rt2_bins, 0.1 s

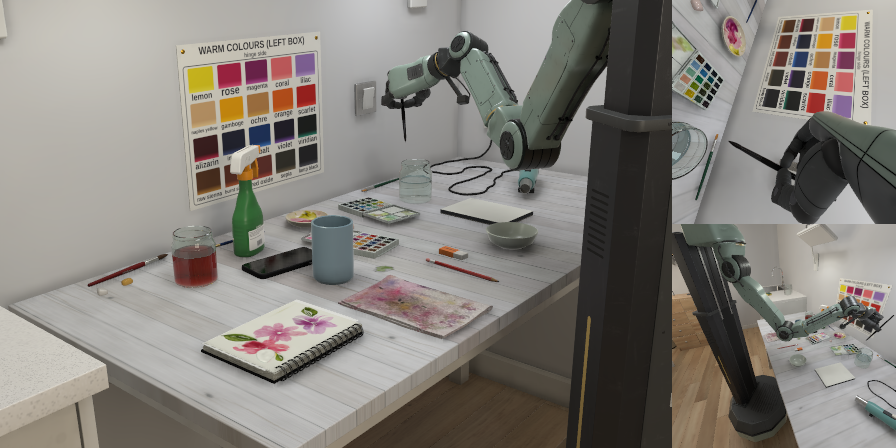R 818 97 244, 80 -12 -58, 15 99 0, 0, tips 22 43 129, 25 64 131, 8 53 82, -14 49 73. Base. Camera -1018 731 557, 92 -23 -31, -25 -97 -2

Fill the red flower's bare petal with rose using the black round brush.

0 114 141 126 128 131 131 255 128 128 128 128 128 128 128 128 128 128 128 128 128 128 128
